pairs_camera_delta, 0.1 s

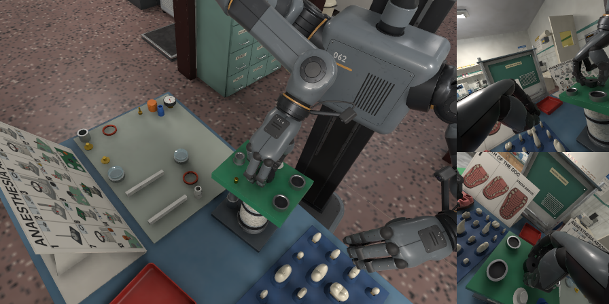R 82 43 609, -6 63 78, -70 53 -48, 29, tips 17 25 123, 26 71 124, 6 70 124, -13 42 57. L 224 163 519, -61 37 70, 74 -5 67, 0, tips 16 -38 123, 24 -49 124, 6 -50 124, -13 -51 121. Base. Camera 723, 7 -63 -77

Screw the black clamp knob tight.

R: position x=-1 y=+0 z=+0 rotation rx=-1.7 ry=+16.4 rz=+20.8 grip=-15 thumb thumb_x=+1 thumb_y=+12 thumb_z=-2 index index_x=-1 index_y=-7 index_z=-2 middle middle_x=+0 middle_y=-7 middle_z=-2 ring ring_x=+0 ring_y=+1 ring_z=-1 | L: position x=+0 y=-1 z=+0 thumb thumb_x=+0 thumb_y=-3 thumb_z=-1 index index_x=+0 index_y=-3 index_z=+0 middle middle_x=+0 middle_y=+0 middle_z=-1 ring ring_x=-1 ring_y=-1 ring_z=+0 | base forward=+0 left=+0 turn_left=+0.0
